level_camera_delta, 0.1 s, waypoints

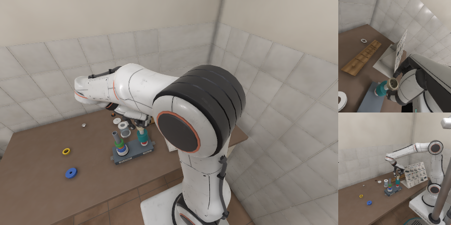R -143 532 436, 0 100 0, 95 0 31, 29, tips 21 31 177, 21 102 178, 9 62 99, -14 57 88, -30 56 78. Base. Camera 737, 0 71 70, 100 0 0

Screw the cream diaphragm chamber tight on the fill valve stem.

R500499500500420501498t500502500i500498500m500499506r500500504l500499505
